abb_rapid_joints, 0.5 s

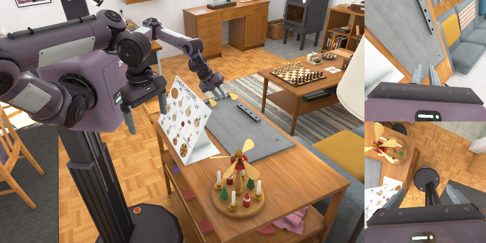R joints 164 47 -116 138 -75 54 -154, 292 -163 1242, 0 0 -100, -50 -87 0, 110. L joints 113 91 -123 128 -57 -29 28, 453 367 1020, 52 9 -85, 85 -3 52, 18. Torso joints 813. Base. Camera 556 -730 1651, -23 79 -57, 97 22 -9
T_ROB_R: MoveAbsJ [163.6,46.7,-116.2,137.6,-75.4,54.4,-153.8], vmax, fine, tool0;
T_ROB_R: g_MoveTo 110.0;
T_ROB_L: MoveAbsJ [112.9,91.3,-123.3,127.5,-57.0,-28.6,27.8], vmax, fine, tool0;
T_ROB_L: g_MoveTo 18.4;
Set_torso [812.9];
Set_base [0.0,0.0,0.0];

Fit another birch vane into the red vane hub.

T_ROB_R: MoveAbsJ [163.5,46.6,-116.3,137.5,-75.4,54.4,-153.9], vmax, fine, tool0;
T_ROB_L: MoveAbsJ [105.9,99.2,-123.4,113.9,-45.3,-25.7,15.4], vmax, fine, tool0;
